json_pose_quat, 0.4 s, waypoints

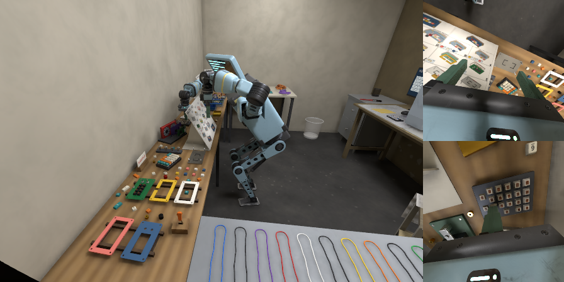R 570 -101 53, 0 0 -100, 98 -21 0, 0. L 387 355 260, 0 0 -100, 0 100 0, 110. Base. Camera 407 1476 645, -3 -89 -46, -100 4 -1
{"right": {"position": [0.570, -0.101, 0.053], "rotation": [0.001, 0.778, 0.628, -0.001], "gripper": 0.000}, "left": {"position": [0.387, 0.355, 0.260], "rotation": [0.000, -0.001, 1.000, 0.000], "gripper": 0.110}, "base": [0.000, 0.000, 0.000]}

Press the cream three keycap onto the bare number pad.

{"right": {"position": [0.570, -0.102, 0.040], "rotation": [0.000, 0.775, 0.632, 0.000]}}
